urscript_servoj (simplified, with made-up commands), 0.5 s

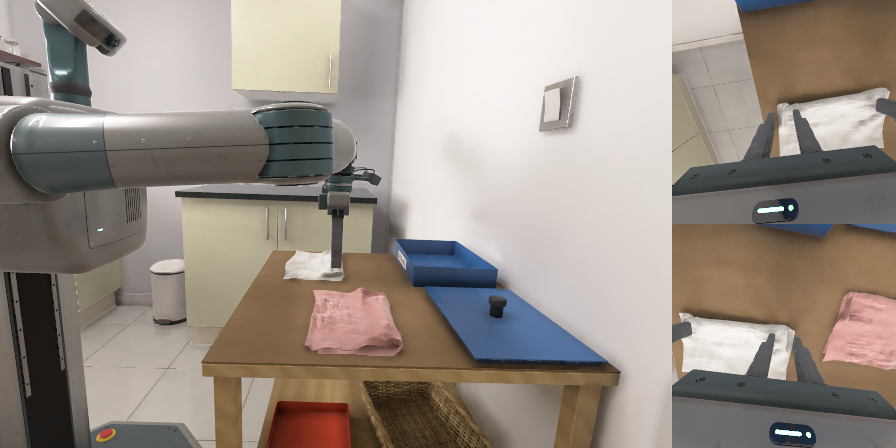R joints 95 3 -90 87 -86 91 -95, 571 104 45, 0 -1 -100, -1 -100 1, 34. L joints 114 50 -117 109 101 -77 55, 573 297 45, 1 0 -100, 0 -100 0, 34. Torso joints 549. Base. Camera 553 -689 278, 2 98 -18, 100 -1 4
right: servoj([1.6515, 0.0520, -1.5636, 1.5186, -1.4990, 1.5883, -1.6626])
right: rq_move(187)
left: servoj([1.9926, 0.8658, -2.0419, 1.9110, 1.7702, -1.3449, 0.9557])
left: rq_move(187)
set_torso([0.549])
set_base([0.000, 0.000, 0.0000])

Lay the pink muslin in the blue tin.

right: servoj([1.7275, 0.3216, -1.5902, 1.8615, -1.6907, 1.5488, -1.5867])
left: servoj([2.0320, 0.6916, -2.0053, 2.0377, 1.5606, -1.2268, 1.3042])
